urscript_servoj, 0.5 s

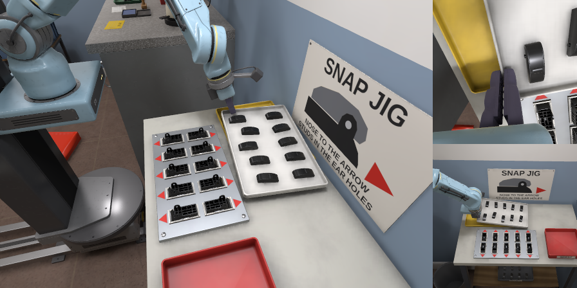R joints 9 51 -30 97 52 40 96, 597 -266 58, 31 -2 -95, -8 -100 0, 3. Torso joints 518. Camera 431 -810 442, 16 72 -68, 97 -23 -2
servoj([0.1600, 0.8870, -0.5263, 1.6910, 0.9045, 0.6908, 1.6743])
rq_move(245)
set_torso([0.518])

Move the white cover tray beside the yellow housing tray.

servoj([0.0037, 0.8549, -0.5296, 1.8089, 1.0190, 0.5629, 1.7790])
rq_move(255)
